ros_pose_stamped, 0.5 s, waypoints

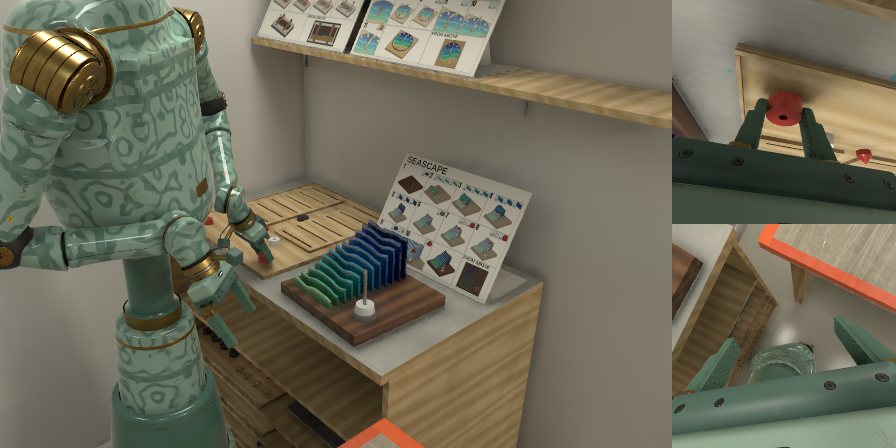R 249 -142 1034, 49 -1 -87, -1 -100 1, 110. L 164 357 922, 31 33 -89, -74 67 -1, 39. Base. Camera 578 -1115 1707, -13 90 -41, 99 15 1
right_pose: {position: {x: 0.2487, y: -0.1417, z: 1.0340}, orientation: {x: 0.967, y: -0.003, z: 0.255, w: 0.004}}
right_gripper: {position: 0.1100}
left_pose: {position: {x: 0.1639, y: 0.3571, z: 0.9221}, orientation: {x: -0.394, y: 0.889, z: 0.091, w: 0.214}}
left_gripper: {position: 0.0387}
base: {forward: 0.0000, left: 0.0000, turn_left: 0.000}

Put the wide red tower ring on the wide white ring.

right_pose: {position: {x: 0.2487, y: -0.1418, z: 1.0340}, orientation: {x: 0.967, y: -0.003, z: 0.255, w: 0.004}}
left_pose: {position: {x: 0.2899, y: 0.2486, z: 1.0348}, orientation: {x: -0.390, y: 0.891, z: 0.090, w: 0.214}}
left_gripper: {position: 0.0287}
base: {forward: 0.0001, left: -0.0001, turn_left: 0.000}
